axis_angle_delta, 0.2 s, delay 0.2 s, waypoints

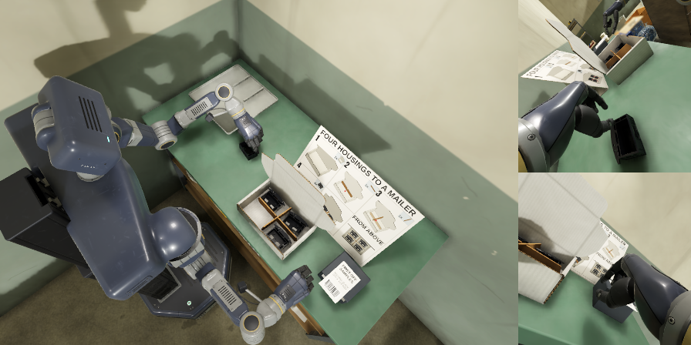R 317 -460 911, 68 0 -73, 73 0 68, 5, tips 15 32 124, 16 62 126, 7 43 74, -10 40 66, -22 39 59. L 506 9 899, 8 -25 -96, 9 97 -24, 11, tips 15 -28 124, 15 -66 125, 6 -43 74, -10 -41 66, -22 -39 60. Base. Camera 93 -473 1906, 32 33 -89, 75 -66 2

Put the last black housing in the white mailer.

right position: 0.0 0.0 0.0; gripper: 0.5; thumb: 0.0 0.1 0.0; index: 0.0 0.1 0.0; middle: 0.0 0.0 -0.1; ring: 0.0 0.0 0.0; little: 0.0 0.0 -0.1
left position: -0.3 -0.3 -4.1; rotation: 0.01 -0.07 -1.00 5.5; gripper: 1.2; thumb: 0.0 0.1 0.0; index: 0.0 -0.1 0.0; middle: 0.0 0.0 0.0; ring: 0.0 0.0 -0.1; little: 0.0 0.0 0.0
base: 0.0 0.0 0.0
